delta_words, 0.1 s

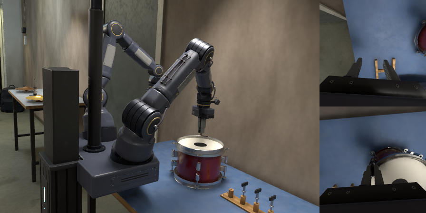R 230 375 1343, 0 100 0, 60 0 -80, 7. L -19 323 1518, -1 100 0, 44 0 -90, 55. Base. Camera 575, 1 19 98, 100 -6 0

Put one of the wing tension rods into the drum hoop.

R down 2 away 1 cw 27 close 7 L away 1 B500500500
